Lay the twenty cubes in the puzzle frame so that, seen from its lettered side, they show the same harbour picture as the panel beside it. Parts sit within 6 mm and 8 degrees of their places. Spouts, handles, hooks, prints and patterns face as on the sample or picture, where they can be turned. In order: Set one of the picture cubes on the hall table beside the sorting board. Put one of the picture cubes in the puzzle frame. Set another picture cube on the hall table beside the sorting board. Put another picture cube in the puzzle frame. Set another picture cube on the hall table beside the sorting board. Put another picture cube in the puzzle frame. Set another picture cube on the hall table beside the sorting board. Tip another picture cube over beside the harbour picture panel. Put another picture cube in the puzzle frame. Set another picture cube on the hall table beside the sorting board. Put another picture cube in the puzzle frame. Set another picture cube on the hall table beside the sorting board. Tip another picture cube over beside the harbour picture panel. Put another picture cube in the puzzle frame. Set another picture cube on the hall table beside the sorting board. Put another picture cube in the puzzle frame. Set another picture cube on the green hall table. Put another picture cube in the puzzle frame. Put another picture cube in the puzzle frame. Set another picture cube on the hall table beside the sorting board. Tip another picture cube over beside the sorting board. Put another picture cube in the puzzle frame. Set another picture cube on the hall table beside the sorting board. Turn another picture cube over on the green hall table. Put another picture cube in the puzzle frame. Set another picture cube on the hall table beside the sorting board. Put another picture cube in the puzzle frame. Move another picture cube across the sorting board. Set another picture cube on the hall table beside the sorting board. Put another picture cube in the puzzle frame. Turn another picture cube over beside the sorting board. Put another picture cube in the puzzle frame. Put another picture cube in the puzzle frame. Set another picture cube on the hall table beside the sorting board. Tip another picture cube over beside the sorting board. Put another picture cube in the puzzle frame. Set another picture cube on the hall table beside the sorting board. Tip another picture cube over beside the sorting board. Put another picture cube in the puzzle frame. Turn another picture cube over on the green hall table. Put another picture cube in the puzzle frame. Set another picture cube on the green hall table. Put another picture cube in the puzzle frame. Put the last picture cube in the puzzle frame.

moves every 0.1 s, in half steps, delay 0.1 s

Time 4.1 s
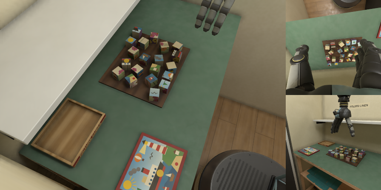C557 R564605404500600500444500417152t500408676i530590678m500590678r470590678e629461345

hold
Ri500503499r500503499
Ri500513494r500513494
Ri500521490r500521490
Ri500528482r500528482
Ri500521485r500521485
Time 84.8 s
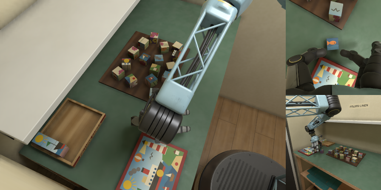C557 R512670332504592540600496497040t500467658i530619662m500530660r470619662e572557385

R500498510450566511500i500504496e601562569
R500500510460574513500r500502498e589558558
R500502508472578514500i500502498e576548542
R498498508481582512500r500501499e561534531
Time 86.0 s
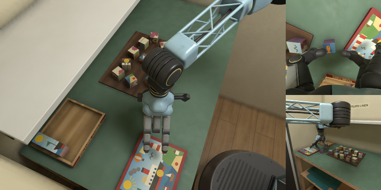C557 R512670334500600497492497400041t500467658i530625656m500531660r470624657e603575404

R501500502499584496500e504514501
R500500502496582493500
R499500506492582490500e506518501
R499500506487580487500e512526503
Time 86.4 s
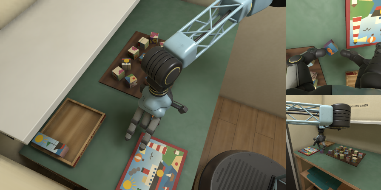C557 R511670334501600495439497421041t500467658i530625656m500531660r470624657e603578404

R498500508477576482500e523542505
R498500508468570480500e532556505
R498502508457562480500e548572507
R500502508452552485500
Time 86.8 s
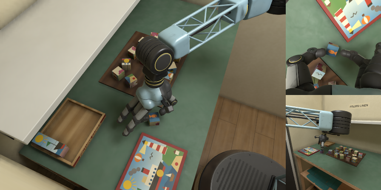C557 R511669335507597477407498463041t500467658i530625656m500531660r470624657e607585405

R500502508457540490500
R503502507470526495500
R501502502484514498500
hold
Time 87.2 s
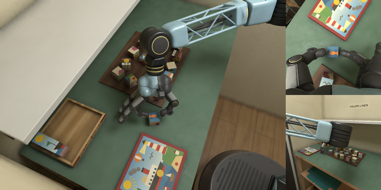C557 R511670336504587452401498488041t500467658i530625657m500531660r470624657e617597406

hold
hold
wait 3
R498510501500496500500
R498520501500494500500e491514494
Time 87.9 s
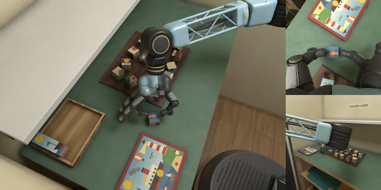C557 R511670336503587450401498489041t500467658i530625657m500531660r470624657e619599406

R500526502e493516494
R502522500500498500500t500503500m500498500e497516495
R500514500t500506500m500495500
R500508498
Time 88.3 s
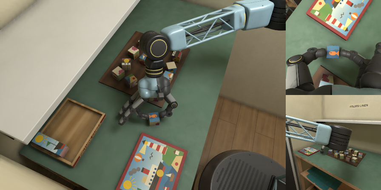C557 R511674336505587450401498487040t500467658i530625657m500530660r470624657e618601405

R500504500m500495500
Rt500499500m500499500
R500500500t500499500i500496504m500497499r500495504
Ri500494505r500493506
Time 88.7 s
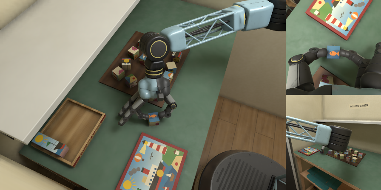C557 R511675336505587450401498486034t500470658i530625657m500528660r470624657e618602405

R500498500t500501500i500493506m500496499r500493506
R500496500t500502499i500492506r500493505
R500496500i500493506r500493505
R500492500t500503499i500493505r500494504
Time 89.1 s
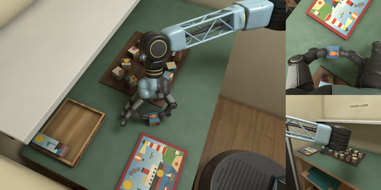C557 R511674336505587450401498486032t500470658i530617663m500526660r470616664e618601405

R500480500r500496503
R499464498i500499501e499484504
R491440494500508500500i500499501m500497499e499474506
R478424489500520500500e498464508
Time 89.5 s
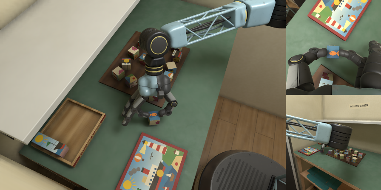C557 R511670336505587450401498487032t500471658i530613667m500526660r470611667e618599405

R452438478500542500500i500501499e493472504
R428470465498562500500e486488499
R419494459498570500500i500501499e481494495
R421500461498568501500e477490495
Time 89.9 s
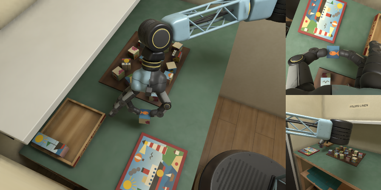C557 R500659331489587452402498519032t500471658i530613666m500526660r470611668e616594406

R427500462500564502500i500498501e473490494
R428500465500562502500e463492489
R430500463500560502500e457504484
R432500464500560502500e458542476
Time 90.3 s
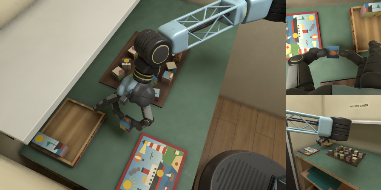C557 R485660324470587461419499559032t500471658i530611667m500526660r470611668e609592404

R430502463500560502500e453580462
R429502463500562502500e441572455
R427502462501562502500e428540455
R425500462501562502500e419518452
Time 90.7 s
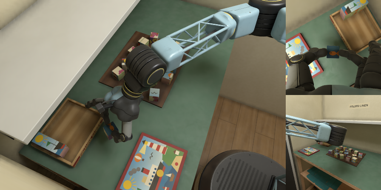C557 R471660317457587476450499587032t500471658i530611667m500526660r470611668e599602398

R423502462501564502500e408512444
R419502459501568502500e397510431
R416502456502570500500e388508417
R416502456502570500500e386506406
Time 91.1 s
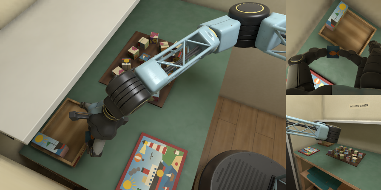C557 R455660310451587497492499600032t500471658i530611667m500526660r470611668e582605387

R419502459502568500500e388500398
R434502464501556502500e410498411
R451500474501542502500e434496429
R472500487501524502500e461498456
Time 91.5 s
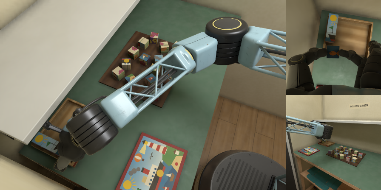C557 R440660303454587518534499594030t500471658i530611667m500525660r470611668e561605369

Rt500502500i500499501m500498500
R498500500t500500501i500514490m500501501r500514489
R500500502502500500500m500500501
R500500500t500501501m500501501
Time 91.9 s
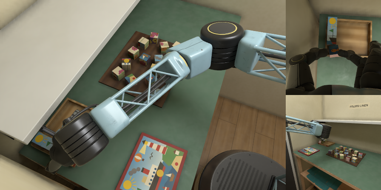C557 R438660302455587521541498591027t500473658i530617663m500523660r470616664e556605363

Rt500501500m500501500
Rt500499500m500502500
R500500502t500495500i500502498m500506500
Rm500506500
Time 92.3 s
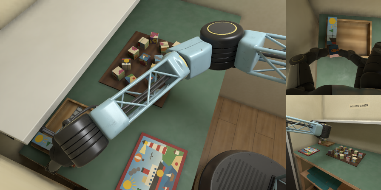C557 R438660302455587522541498591028t500473658i530623659m500524660r470624657e556604363

hold
hold
Ri500503497
Rt500499500
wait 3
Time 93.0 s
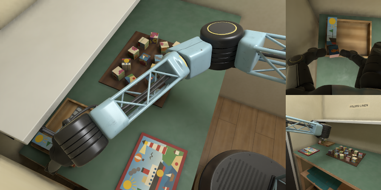C557 R438660302455587522541498591039t500468658i530622659m500530660r470624657e556604363

R498514508496488501500
R497530514490478500500
R498538516488476497500
R498534508491480496500
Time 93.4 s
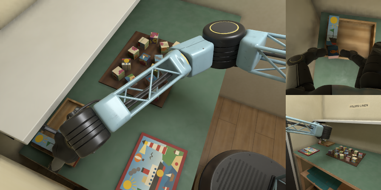C557 R437664304454588514532501595039t500468658i530622659m500530660r470624657e558606365

R500528500493488494500e512520503
R500524500495496495500t500502500i500502498m500498500
R500516500t500506500m500495500
R500510500
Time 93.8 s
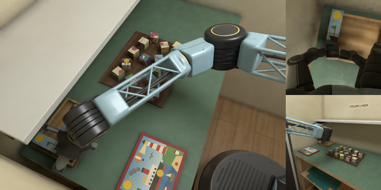C557 R437669304456590508526504597037t500468658i530622660m500529660r470624657e561609367

Rt500500499i500503497m500499500
Rt500500499i500501499m500499498r500496503
Ri500499501r500494505
Rt500502500i500498502m500497499r500494505
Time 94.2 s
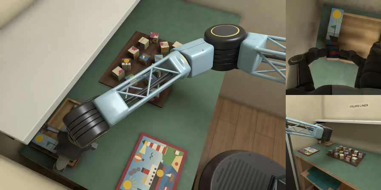C557 R437670304456590507526504597033t500470657i530620661m500527659r470623658e561610367

Ri500498502m500498500r500495504
Rr500495504
Ri500498501r500494504
R500500500r500495504
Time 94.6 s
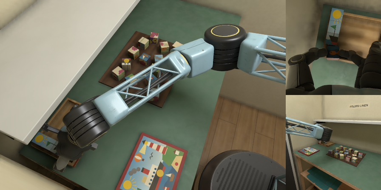C557 R437670304456590507526504597032t500471658i530617664m500526659r470616663e561610367

R500498500r500495504
R502496499503502507500i500503498
R503492497507504514500
R505492497510508521500t500502499m500497499
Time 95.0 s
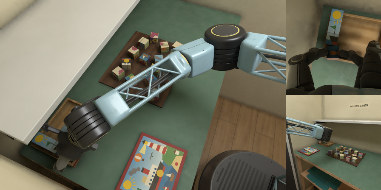C557 R437670304454588509526504596032t500471658i530613667m500526660r470611667e561610367

R505490497515512526500
R505490495516514530500
R504488493517514533500e500502500
R504490493517512531500
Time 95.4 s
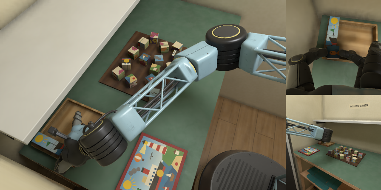C557 R438667303440577521533501594032t500471658i530616664m500526660r470611668e563612368

R502490492516510526500
R502494492512508517500
R499496496506504510500
hold
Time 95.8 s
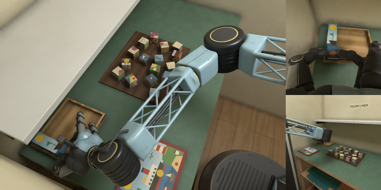C557 R438665302431565532540497592032t500471658i530616664m500526660r470611668e562612367

hold
hold
hold
R499502498497504493500
R495504497495506487500
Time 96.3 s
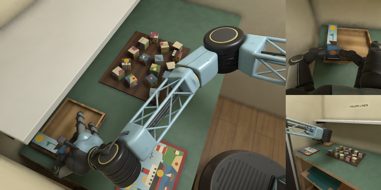C557 R438665302430564532540498592032t500471658i530616664m500526660r470611668e562613367

R495512497494506488500
R498520500
R500528500
R499526498
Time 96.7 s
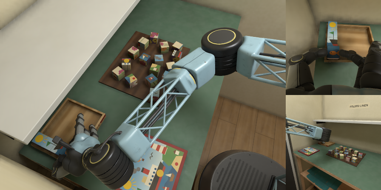C557 R437668301436569532543498590032t500471658i530616664m500526660r470611668e560613364

R499518496
R499508496
R499504496
hold
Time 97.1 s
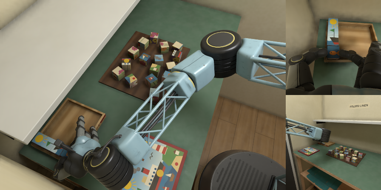C557 R437671301436569533542497590032t500471658i530616664m500526660r470612667e560614363

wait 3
Rt500501500m500499500r500499501
Rt500501500m500499500r500499500
Rt500499500m500501500r500499500
R500498500r500499500
R500484500t500498500m500502500
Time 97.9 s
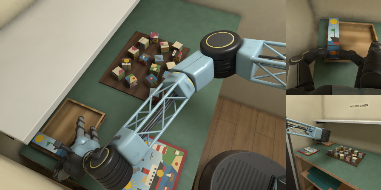C557 R437672300436569533542496591032t500471658i530616664m500527660r470613666e559614363

R506466499496498499500t500497500m500502500r500498502
R536452504493492488500t500497500i500502499m500503500r500502499
R572450508488482473500i500505496r500507495
R604466514485474458500i500506494r500510493e550464569
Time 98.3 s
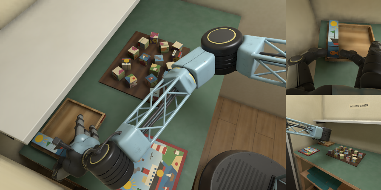C557 R439666300437572530540497592036t500469658i530616664m500529660r470612667e560611366

R622482514483470449500i500506494r500509493e554468566
R630496514486468443500i500504497r500506495e550472557
R632494516489466442500r500504497e541468546
R629496526493460443500e536466541
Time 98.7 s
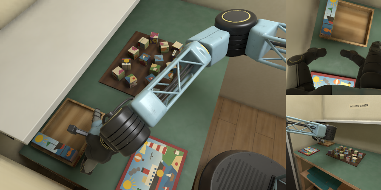C557 R462662303458590512521497598039t500468658i530619662m500530660r470622659e571604379

R623498543497456444500i500503497e536466539
R606496572501450453500e545466543
R589496595503444462500r500502498e551464545
R570496615507440471500e560462549
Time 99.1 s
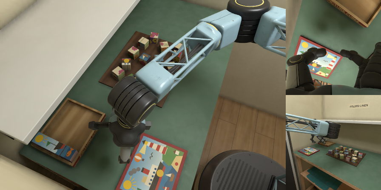C557 R485662309486599503495496600039t500468658i530624658m500530660r470623659e579598388

R559496627507440477500e563458547
R545498632508440485500e569458547
R541496635507442489500e572462543
R537496634506442491500e573466540
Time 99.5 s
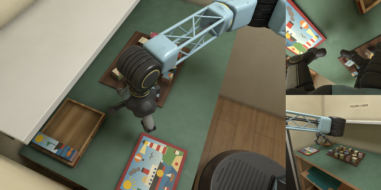C557 R499661335502600506450496587039t500467658i530625657m500530660r470623659e593590397

R535496633508442494500e572468535
R535496633508442494500e574464534
R535496631507444496500e573464529
R535496631509444496500e574468525
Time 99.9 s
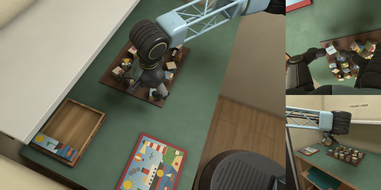C557 R506660362503599511420496560039t500467658i530625657m500530660r470623659e608584405

R535496633509442498500e579468524
R537496632509442498500e579474520
R535498631509442498500e578476518
R531508622510448500500e573484515
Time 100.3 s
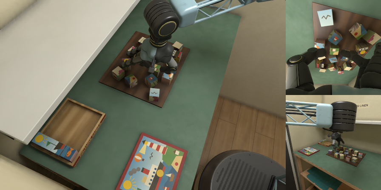C557 R512660385501599516404496528039t500467658i530625657m500530660r470623659e623578410

R529530605508454500500e562502508
R518540564506472501500e536512504
R506542526e515520499
R500536500
